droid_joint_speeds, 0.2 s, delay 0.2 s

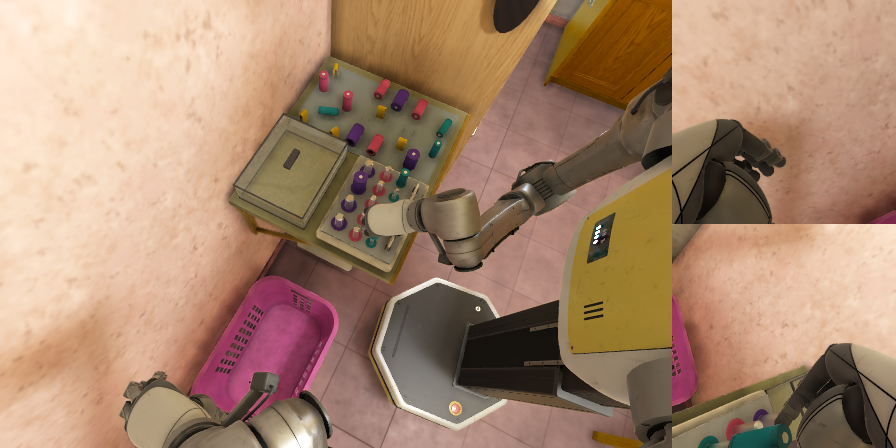R joints 1 12 -53 126 -26 -91 19, 423 -83 171, 14 -31 -94, 91 40 0, 9, tips 15 32 134, 17 66 135, 7 48 68, -11 46 60. L joints 24 50 -11 129 41 -98 41, 579 346 380, 0 0 -100, -100 0 0, 104, tips 9 10 133, 25 -112 135, 6 -113 135, -11 -113 131. Torso joints 909. Base. Camera 426 245 950, 10 -36 -93, -93 -35 3

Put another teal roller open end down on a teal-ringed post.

[-0.06, 0.05, -0.06, -0.07, -0.14, 0.18, 0.08, 1.00, 0.000, 0.000, 0.000, 0.000, 0.000, 0.000, 0.000, 0.000, 0.000, 0.000, 0.000, 0.000, 0.00, 0.00, 0.00, 0.00, 0.00, 0.00, 0.00, 0.00, 0.000, 0.000, 0.000, 0.000, 0.000, 0.000, 0.000, 0.000, 0.000, 0.000, 0.000, 0.000, 0.000, 0.000, 0.000, 0.00]
